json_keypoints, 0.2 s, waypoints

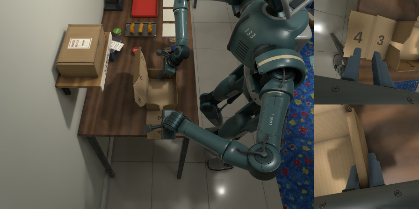R 453 -92 26, 54 0 -84, -1 -100 0, 9. L 432 270 131, 18 -40 -90, -2 -92 40, 20. Base. Camera 442 764 1078, 2 -54 -84, -100 0 -2
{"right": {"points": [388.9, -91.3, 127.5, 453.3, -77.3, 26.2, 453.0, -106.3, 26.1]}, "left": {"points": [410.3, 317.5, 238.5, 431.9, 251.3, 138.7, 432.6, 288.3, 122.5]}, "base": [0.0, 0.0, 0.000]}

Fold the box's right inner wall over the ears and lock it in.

{"right": {"points": [389.0, -91.3, 125.4, 454.4, -78.6, 24.7, 454.1, -105.1, 24.7]}, "left": {"points": [419.3, 362.1, 219.8, 433.7, 290.0, 123.1, 433.9, 323.2, 105.7]}, "base": [0.1, 0.0, 0.000]}
